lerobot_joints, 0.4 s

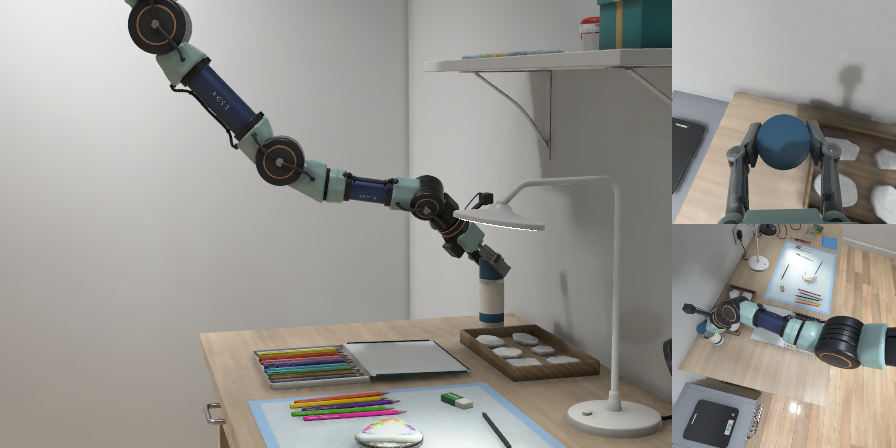R joints 11 35 47 30 -42 137, 680 -55 145, 70 20 -68, 28 -96 0, 52. Torso joints 444. Camera -95 -2127 546, 20 97 -14, 98 -21 -2
{"j1.pos": 11.3, "j2.pos": 34.7, "j3.pos": 46.7, "j4.pos": 30.2, "j5.pos": -42.1, "j6.pos": 137.4, "grip.pos": 54, "t1.pos": 444.5}

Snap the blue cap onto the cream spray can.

{"j1.pos": 11.3, "j2.pos": 33.8, "j3.pos": 46.1, "j4.pos": 29.9, "j5.pos": -41.5, "j6.pos": 137.1, "grip.pos": 43, "t1.pos": 444.2}
